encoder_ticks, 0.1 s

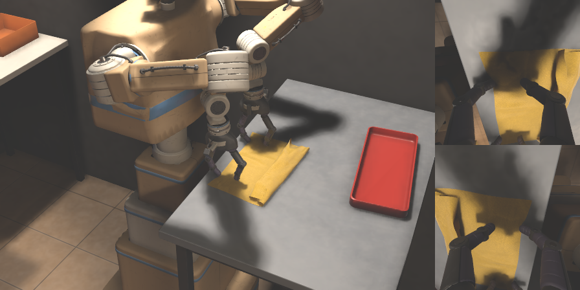R joints 107 -4 -116 132 -63 -13 44, 238 -91 19, 13 4 -99, -99 4 -13, 43, tips 0 -30 146, 0 29 146. L joints 105 0 -115 132 -64 -13 35, 248 98 19, 13 -5 -99, 99 -4 13, 44, tips 0 31 146, 0 -30 146. Torso joints 507. Base. Camera 763 -1175 984, -37 72 -58, 89 45 -1
3260,1999,727,3549,1333,1902,2543,43,0,-30,146,0,29,146,3240,2049,738,3546,1317,1896,2444,44,0,31,146,0,-30,146,507,0,0,2048

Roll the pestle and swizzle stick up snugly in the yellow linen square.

3248,2055,723,3491,1360,1956,2434,44,0,-30,146,0,30,146,3228,2097,737,3479,1341,1955,2336,44,0,32,146,0,-30,146,507,0,0,2048
